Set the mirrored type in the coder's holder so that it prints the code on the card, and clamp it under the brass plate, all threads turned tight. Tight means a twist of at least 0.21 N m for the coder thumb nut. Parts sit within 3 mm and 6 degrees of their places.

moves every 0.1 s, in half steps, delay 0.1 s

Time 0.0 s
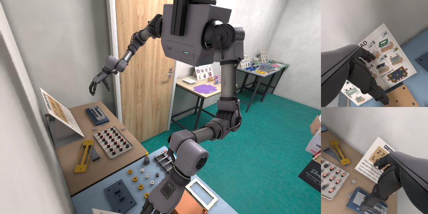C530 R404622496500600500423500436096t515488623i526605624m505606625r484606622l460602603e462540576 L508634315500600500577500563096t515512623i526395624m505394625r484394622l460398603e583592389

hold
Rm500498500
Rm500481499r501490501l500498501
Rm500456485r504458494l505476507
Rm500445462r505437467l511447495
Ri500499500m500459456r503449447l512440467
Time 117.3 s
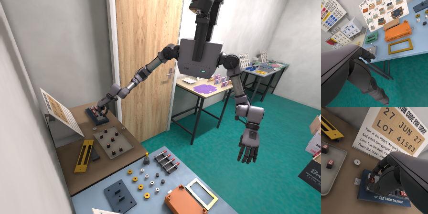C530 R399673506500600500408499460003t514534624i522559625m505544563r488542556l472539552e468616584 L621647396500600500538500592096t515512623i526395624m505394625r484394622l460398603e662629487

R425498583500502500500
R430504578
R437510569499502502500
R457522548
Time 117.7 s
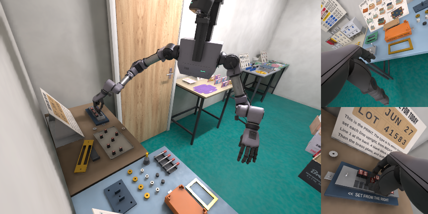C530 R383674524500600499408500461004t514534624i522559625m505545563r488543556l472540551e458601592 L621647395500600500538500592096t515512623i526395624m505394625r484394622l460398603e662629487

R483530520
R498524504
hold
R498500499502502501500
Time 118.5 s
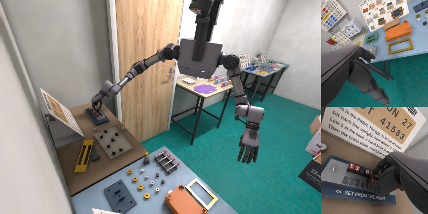C530 R379678528499600499407499462004t514534624i522559625m505545563r488543556l472540551e459603591 L621647395500600500538500592096t515512623i526395624m505394625r484394622l460398603e661629487

R500502509
R499504502
R501510498
R500514500
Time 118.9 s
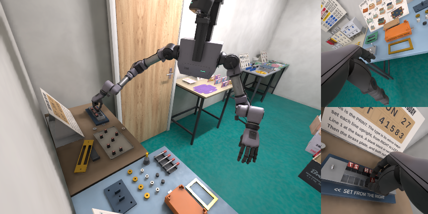C530 R379679529499600498407498462003t515534624i522560625m505545563r488543556l472540551e459602592 L621647395500600500538500592096t515512623i526395624m505394625r484394622l460398603e661629487

hold
R502506501
hold
hold
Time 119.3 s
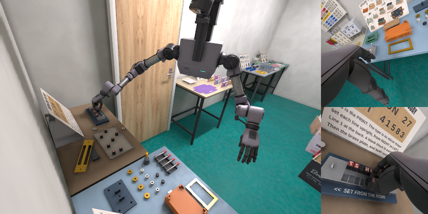C530 R379680529499600498407498462003t515534624i522559625m505545563r488543556l472540551e460604591 L621647396500600500538500592096t515512623i526395624m505394625r484394622l460398603e661629487

R502492501
R501484498
R498486495
R498492490503500499500
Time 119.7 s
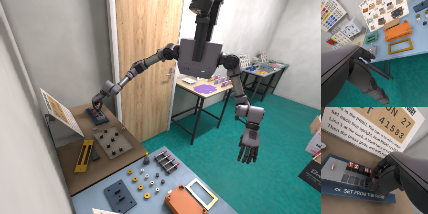C530 R380679529499600498407498462003t515534624i522559625m505545563r488543556l472540551e459602592 L621647396500600500538500592096t515512623i526395624m505394625r484394622l460398603e661629487

R502500492
hold
R500502500
hold
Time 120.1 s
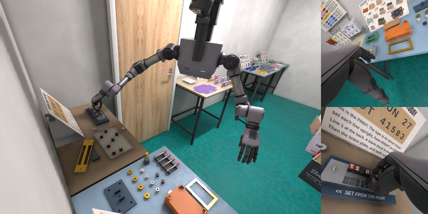C530 R380678528499600499407499462003t515534624i522559625m505545563r488543556l472540551e459603591 L621647395500600500538500592096t515512623i526395624m505394625r484394622l460398603e661629487

hold
hold
R501500498508498506500
R504500497517496516500
R505502494519496519500
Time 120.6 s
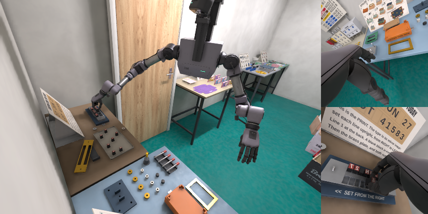C530 R379678528499600500408499462003t515534624i522559625m505545563r488543556l472540551e460604591 L621647396500600500538500592096t515512623i526395624m505394625r484394622l460398603e661629487

R505504496520498517500
R503504499512498511500
R500504500
hold
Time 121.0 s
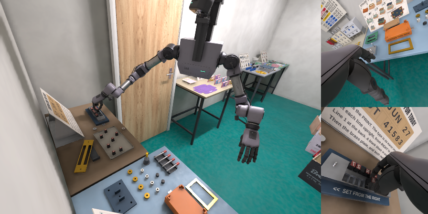C530 R380678527486598514409493459003t515534624i522559625m505545563r488543556l472540551e463610588 L621647395500600500538500592096t515512623i526395624m505394625r484394622l460398603e661629487

hold
hold
R500500504
R500502509
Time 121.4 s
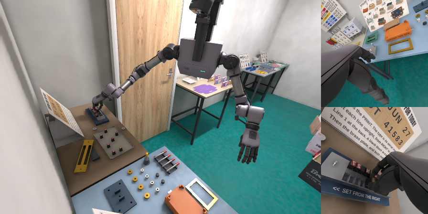C530 R380679528486598514409493459003t515534624i522559625m505545563r488543556l472540551e464610588 L621647395500600500538500592096t515512623i526395624m505394625r484394622l460398603e661629487

hold
R501502503
R500502500
R500504500
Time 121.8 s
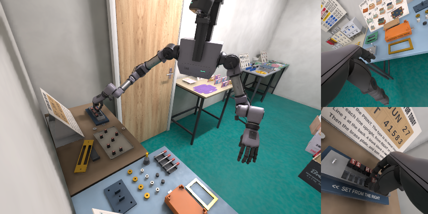C530 R380679529486598514409493459003t515534624i522559625m505545563r488543556l472540551e463609589 L621647395500600500538500592096t515512623i526395624m505394625r484394622l460398603e661629487

R500508500
R500510500
R500508500
hold
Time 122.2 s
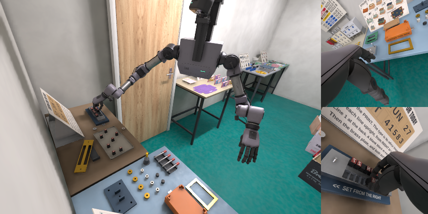C530 R380681529486598514409493459003t515534624i522559625m505545563r488543556l472540551e464611588 L621647395500600500538500592096t515512623i526395624m505394625r484394622l460398603e661629487

hold
hold
R500506500t501505499i500496499
R500510500t500501500i500499500
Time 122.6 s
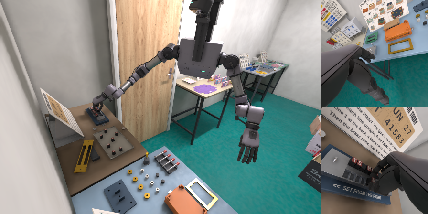C530 R380681529486598514409493459004t515534624i522559625m505545563r488543556l472540551e464611588 L621647396500600500538500592096t515512623i526395624m505394625r484394622l460398603e661629487

Rt500499500i500501500
R500502500
Rt500499500i500501500
Ri500502500
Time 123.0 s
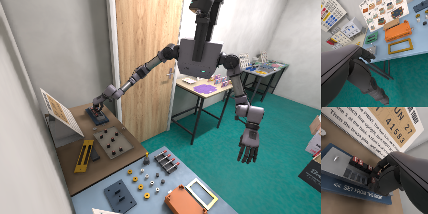C530 R380682529486598514409493459006t515532624i522560625m505545563r488543556l472540551e465612587 L621647396500600500538500592096t515512623i526395624m505394625r484394622l460398603e661629487

R502500501t500499500
R503496499i500503500
R509478491501500498500
R519460476499500497500i500501500
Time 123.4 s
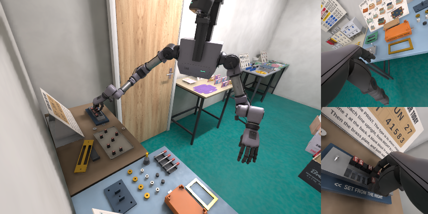C530 R380682529486598514409493459008t515531624i522562625m505545563r488543556l472540551e465612588 L621647396500600500538500592096t515512623i526395624m505394625r484394622l460398603e661629487

R540466453497500496500t500498500m500499504r500499504l500499503
R560488432496500495500m500499506r500499505l500499504
R571500420494500495500i500500501m500500506r500499505l500499504
R572500418494500495500m500500506r500499505l500499505
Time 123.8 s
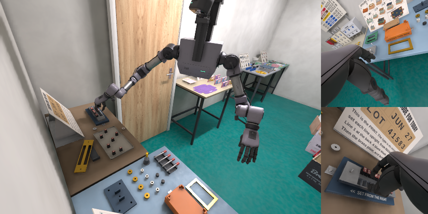C530 R390676518488599512409494459009t515529624i522563625m505544567r488542560l473539554e465612588 L621647396500600500538500592096t515512623i526395624m505394625r484394622l460398603e661629487

R569498419495498493500m500500505r500499505
R569500419495498493500m500499504r500499504l500499503
R570500417494498495500
R571502420494500495500i500501500m500500501
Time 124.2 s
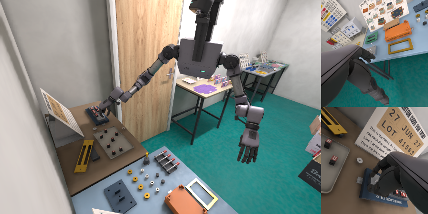C530 R405676500493599507409496458009t515529624i522563626m505544573r489540565l473538559e474624578 L621647396500600500538500592096t515512623i526395624m505394625r484394622l460398603e661629487

R570502422494500495500l500500501
R569500419497500494500
R569500419497498494500
R568502421494498495500
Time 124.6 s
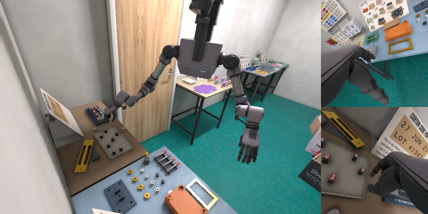C530 R420676483497600504409499458010t515529624i522564626m505544574r489540566l473538560e486633563 L621647396500600500538500592096t515512623i526395624m505394625r484394622l460398603e661629487

R563518431494500495500
R552532444496500495500
R529538466
R512536486
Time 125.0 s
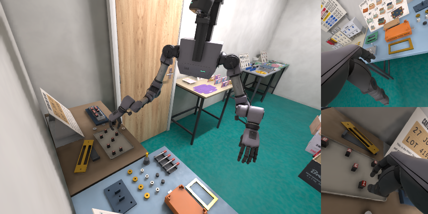C530 R433681469500600500409500458010t515529624i522564626m505544574r489540566l473538560e498638549 L621647395500600500538500592096t515512623i526395624m505394625r484394622l460398603e661629487

R501524498
hold
hold
hold
R501512503t500502500i500497500
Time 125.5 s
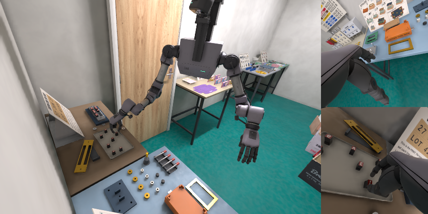C530 R433685468500600500409500458010t515529624i522564626m505544574r489540566l473538560e500638547 L621647395500600500538500592096t515512623i526395624m505394625r484394622l460398603e661629487

R503522504t500505500i499494500
R503520504
R501510503t500505500i499494500
Rt501502499i500496498
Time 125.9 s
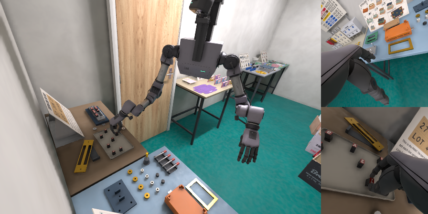C530 R433688468500600500409500458005t515532625i522560626m505544574r489540566l473538560e501638547 L621647396500600500538500592096t515512623i526395624m505394625r484394622l460398603e661629487

R500498500500502500500t501507498i499492497m500500498r500500499l500500498
R500474500t502510497i499490496m500500497r500500497
R496444503m500500497l500500497
R481430519t502511497i499490497m500500497r500500497
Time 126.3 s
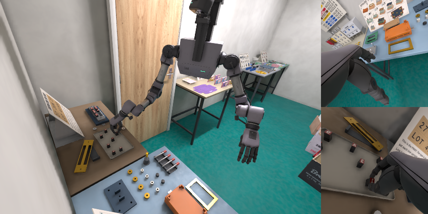C530 R433688469500600500409500459004t514533624i521559626m505544573r489540565l473538559e501638547 L621647396500600500538500592096t515512623i526395624m505394625r484394622l460398603e661629487

R464434538m500500497r500500497l500500498
R445460557m500500497l500500498
R433482573500502500500i499490496m500500497r500500497l500500498
R425494583
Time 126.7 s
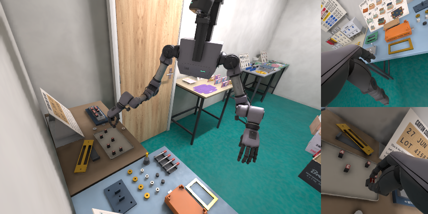C530 R428674474500600500409500458003t514533624i521558626m505544569r489540561l473538556e492636555 L621647395500600500538500592096t515512623i526395624m505394625r484394622l460398603e662629487

R425498583m500500497r500501497l500501498
R427500579
R427500579500502500500m500500497r500501498l500501498
R427500579
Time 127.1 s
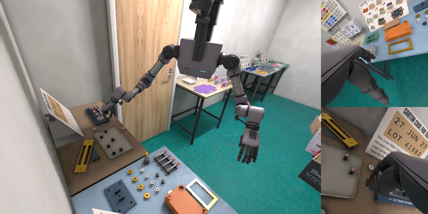C530 R413673491500600500409500459003t514533624i521558626m505544565r488541558l473538554e476626574 L621647396500600500538500592096t515512623i526395624m505394625r484394622l460398603e662629487

R426500581500502500500
R426500581m500501499r500502499l500501499
R426500581499502502500
R428504577
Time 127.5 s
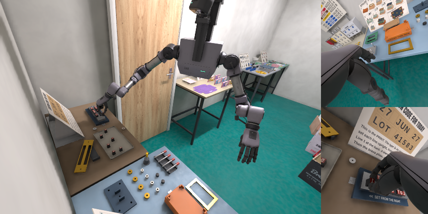C530 R395673510500600500408500460003t514533624i521558626m505544563r488542556l473539552e464611587 L621647396500600500538500592096t515512623i526395624m505394625r484394622l460398603e662629487

R436510570500502500500
R458520546
R484528518
R498524504
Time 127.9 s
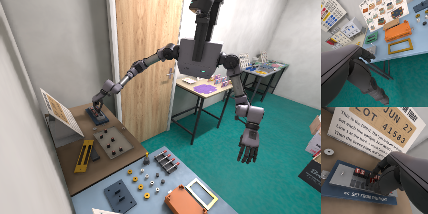C530 R382675524500600500408500462003t514533624i521558626m505545562r488543555l472540551e459602592 L621647396500600500538500592096t515512623i526395624m505394625r484394622l460398603e662629487

hold
hold
hold
R500500504499504502500
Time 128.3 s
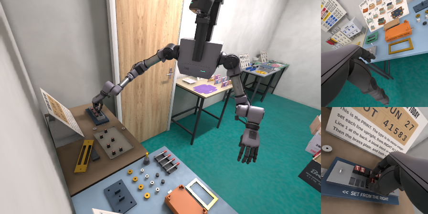C530 R382678525500600500408500462003t514533624i521558626m505545562r488543555l472540551e460605590 L621647396500600500538500592096t515512623i526395624m505394625r484394622l460398603e661629487

R497500510499506502500
R496502507
R498502504500502500500
R500504500
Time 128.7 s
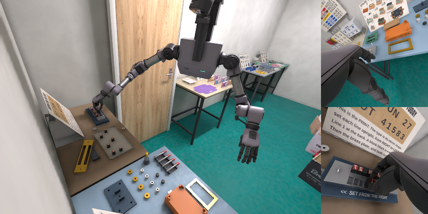C530 R382678526499600499407499464003t514533624i521558626m505545562r488543555l472540551e460604591 L621647396500600500538500592096t515512623i526395624m505394625r484394622l460398603e661629487

R500504500
R500508500
R500510500
R500508500
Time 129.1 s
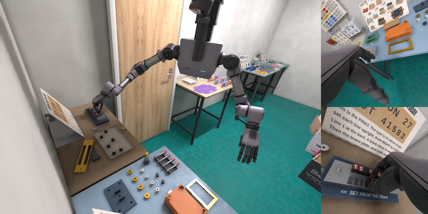C530 R382679526499600499406499465003t514533624i521558626m505545562r488543555l472540551e461605590 L621647396500600500538500592096t515512623i526395624m505394625r484394622l460398603e661629487

Rt504511497i499491497l500501499
hold
hold
R502496501
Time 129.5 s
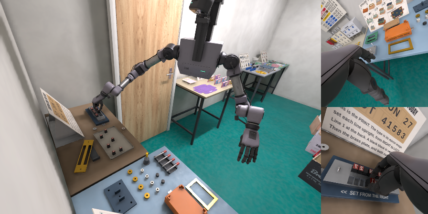C530 R381680526499600499407499464004t514533624i521557625m505545562r488543555l472540551e461606590 L621647396500600500538500592096t515512623i526395624m505394625r484394622l460398603e661629487

R501488498
R501488494500496500500
R503492490500494500500
R504498493
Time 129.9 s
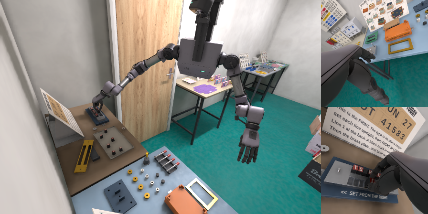C530 R382678526499600499407499464004t515533624i521558626m505545562r488543555l472541550e460604591 L621647396500600500538500592096t515512623i526395624m505394625r484394622l460398603e661629487

R502502496
R500504500
hold
hold
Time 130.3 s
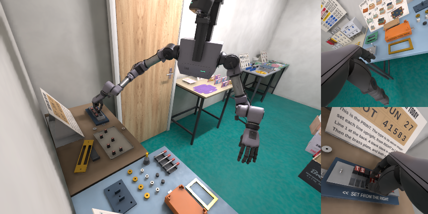C530 R382678525499600499407499462004t515533624i521558626m505545562r488543555l472541550e460605590 L621647395500600500538500592096t515512623i526395624m505394625r484394622l460398603e661629487

hold
R497500505500496500500
R497500510502492501500
hold
R499502502
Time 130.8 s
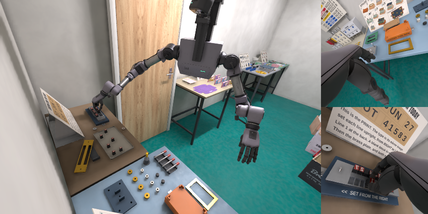C530 R382678526499600500409499460004t515533624i521558626m505545562r488543555l472541550e460604591 L621647395500600500538500592096t515512623i526395624m505394625r484394622l460398603e661629487

R500504500
R500504500
R500508500
R500510500
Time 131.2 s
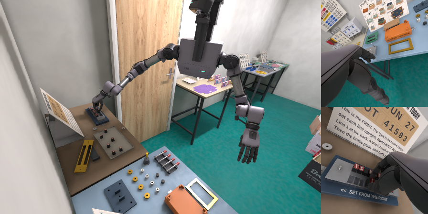C530 R382679526499600500409499459004t515533624i521558626m505545562r488543555l472541550e460604591 L621647395500600500538500592096t515512623i526395624m505394625r484394622l460398603e661629487

R500508500
Rt501511497
R500500500
hold
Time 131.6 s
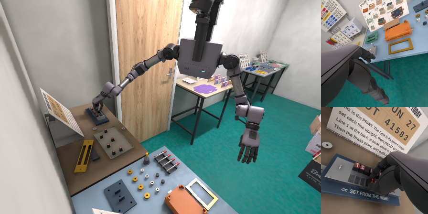C530 R382680526499600500409499459004t515533624i521558626m505545562r488543555l472541550e461606590 L621647396500600500538500592096t515512623i526395624m505394625r484394622l460398603e661629487

Rt502508498i499493498
R500504500t501503499i500498499
R500510500t500499500i500500499
Ri500501500
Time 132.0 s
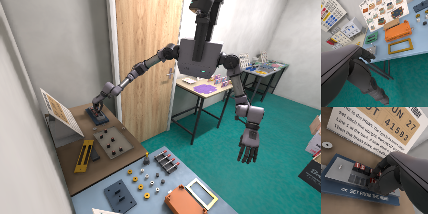C530 R382680526499600500409499459004t514533624i521559626m505545562r488543555l472541550e461606590 L621647396500600500538500592096t515512623i526395624m505394625r484394622l460398603e661629487

Rt500499500
R499500502t500499500i500501500
Rt500497500i500502500
Rt500496500i500503500
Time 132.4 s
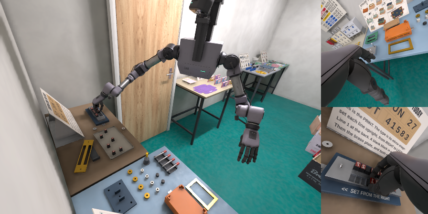C530 R382682526499600500409499459007t514531624i522560626m505545562r488543555l472541550e462607590 L621647395500600500538500592096t515512623i526395624m505394625r484394622l460398603e661629487

R502496496t500498500
R510480485
R518464469
R533472441t501500500i500501500m500499503r500499503l500499502
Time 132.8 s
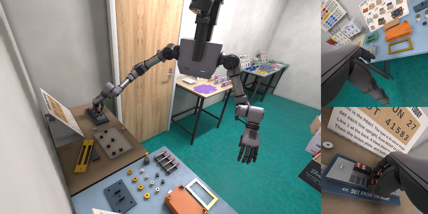C530 R383680525499600500409499459011t514528624i522563626m505545562r488543555l472541550e461606590 L621647396500600500538500592096t515512623i526395624m505394625r484394622l460398603e661629487

R546488416m500499506r500499505l500499504
R556500401t501501500r500499505l500499504
R555500403501498498500m500500506r500499505l500499505
R554500404m500500506r500499505l500499504
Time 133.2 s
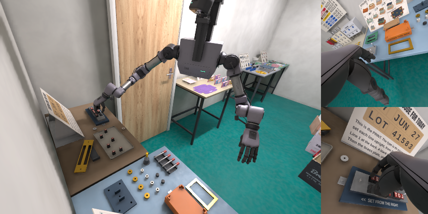C530 R391676509499600500409499459010t515528624i522564626m505544568r488542560l472540554e465614583 L621647395500600500538500592096t515512623i526395624m505394625r484394622l460398603e661629487

R554500406r500499504l500499504
R554502404m500500503r500499503l500499503
R554504406
R549516415r500499501
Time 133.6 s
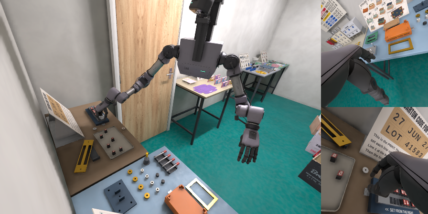C530 R401676492499600500409500458010t515529624i522564626m505544573r489541565l473538558e474626565 L621647396500600500538500592096t515512623i526395624m505394625r484394622l460398603e661629487

R540530428
R525538457
R511536483
R501524498498500499500
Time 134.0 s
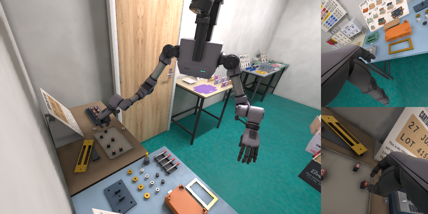C530 R411682474500600501409500458010t515529624i522564626m505544574r489540566l473538560e484632549 L621647395500600500538500592096t515512623i526395624m505394625r484394622l460398603e661629487

hold
hold
hold
hold
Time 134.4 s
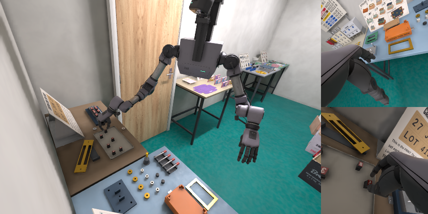C530 R411685474500600500409500458010t515529624i522564626m505544574r489540566l473538560e484632549 L621647396500600500538500592096t515512623i526395624m505394625r484394622l460398603e661629487

hold
R501512503500498500500t500504500i499496500
R503524504t500505500i499494500
R503520504t500505500
R500510500t500505500i499496500
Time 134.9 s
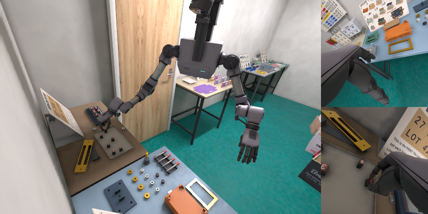C530 R411688474500600500410500457005t515532625i522560626m505544574r489540566l473538560e485633549 L621647396500600500538500592096t515512623i526395624m505394625r484394622l460398603e661629487

R500504500t501504499i500495498l500500499
R502498501t501508497i499491496m500500497r500500497l500500498
R502474501t502510496i499489495l500500497
R497444505m500500497r500500497
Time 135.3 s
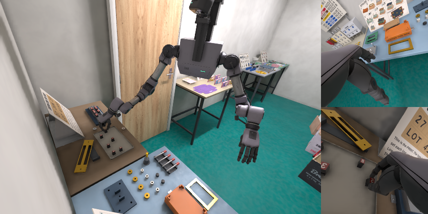C530 R412688475500600500410500457003t514533624i521559625m505544573r489540565l473538558e485633549 L621647395500600500538500592096t515512623i526395624m505394625r484394622l460398603e661629487

R483430523t502511497i499490497m500500497r500500497l500500498
R471432546m500500497r500500497l500500498
R458456573500502500500m500500497r500500497l500500498
R449484589
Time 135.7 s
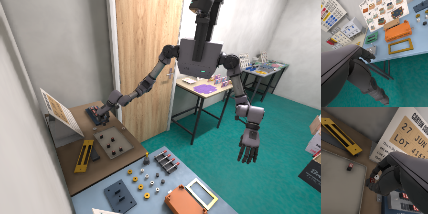C530 R408674481500600500409499458002t514534624i521559626m505544569r489540561l473538556e479630557 L621647395500600500538500592096t515512623i526395624m505394625r484394622l460398603e662629487

R445498597500504500500t503510497i499489496m500500497r500501497l500501498
R446500596
R443498597500504500500
R444500595m500500497r500501498l500501498
